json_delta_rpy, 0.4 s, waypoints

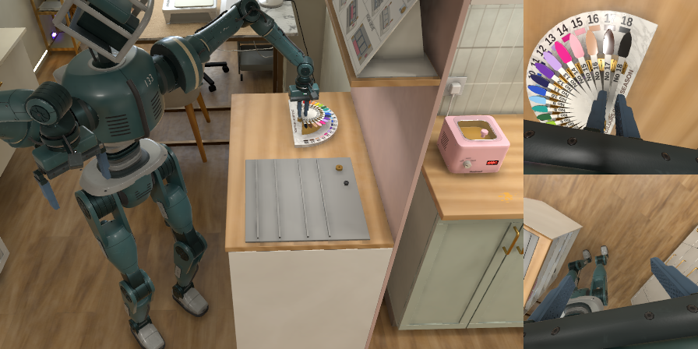R 375 -300 506, 0 0 -100, 0 -100 0, 110. L 182 685 86, 0 1 -100, -63 -77 0, 14. Base. Camera 1137 -554 1191, -51 53 -68, 73 68 -1

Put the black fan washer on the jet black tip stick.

{"right": {"position": {"x": 0.0, "y": -0.1, "z": 0.0}}, "left": {"position": {"x": 93.9, "y": -41.4, "z": 27.3}, "rotation": {"roll": -0.2, "pitch": -0.3, "yaw": 24.4}, "grip": 0.31}, "base": {"forward": -0.2, "left": 0.0, "turn_left": 0.0}}
